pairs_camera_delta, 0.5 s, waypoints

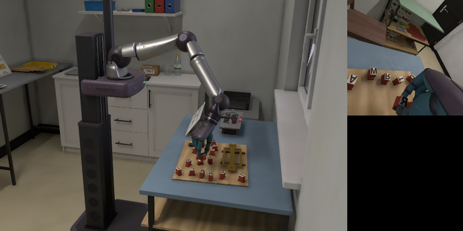R 126 165 1527, -1 94 34, -74 22 -63, 6, tips 15 33 124, 16 62 125, 6 44 67, -10 41 59, -21 40 54. Base. Camera 750, 1 -94 -34

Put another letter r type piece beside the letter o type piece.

position x=+58 y=-94 z=+107 rotation rx=+0.5 ry=-30.3 rz=-11.0 grip=-6 thumb thumb_x=+1 thumb_y=+12 thumb_z=-4 index index_x=+2 index_y=-12 index_z=-4 middle middle_x=+0 middle_y=+1 middle_z=-3 ring ring_x=+0 ring_y=+1 ring_z=-3 little little_x=+0 little_y=+1 little_z=-2 | base forward=+0 left=+0 turn_left=+0.0
